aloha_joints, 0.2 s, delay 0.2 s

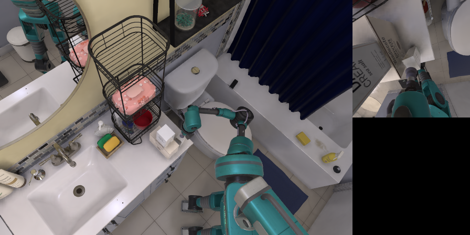R joints -30 56 52 125 -107 100 59, 219 -383 124, 14 3 -99, -78 -61 -13, 0. Torso joints 479. Camera 373 32 1288, -10 -40 -91, -99 -1 11
[-0.523, 0.978, 0.915, 2.189, -1.866, 1.739, 1.037, 0.00, 0.479]

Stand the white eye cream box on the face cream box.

[-0.516, 1.022, 0.804, 2.146, -1.907, 1.696, 1.062, 0.00, 0.479]
